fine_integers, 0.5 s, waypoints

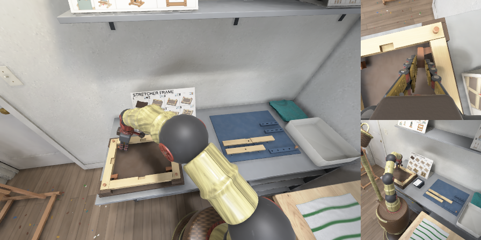R 494 529 879, 1 36 -93, 100 -4 0, 19. Base. Camera 55 197 1611, 66 -1 -75, -1 -100 0
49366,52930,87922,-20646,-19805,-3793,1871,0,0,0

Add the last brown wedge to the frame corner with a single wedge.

49280,52865,87273,-20650,-19781,-3812,1,3,12,4
